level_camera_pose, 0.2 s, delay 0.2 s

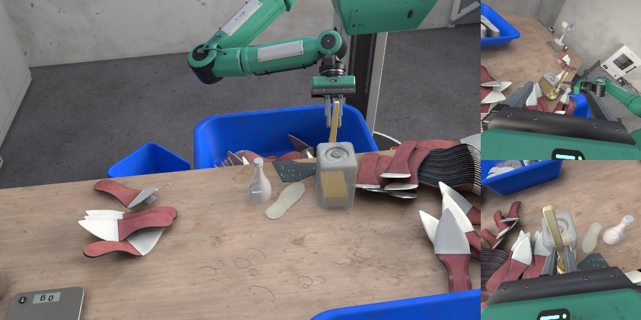R 194 783 1035, -4 68 -73, -100 0 6, 15. L 498 562 1040, -89 35 -30, -43 -38 82, 110. Camera 967, -4 65 76, 100 6 0
R549696509496568427400500506015 L625640510411535470457462582110

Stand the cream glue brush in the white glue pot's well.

R549698509497568427400500504014
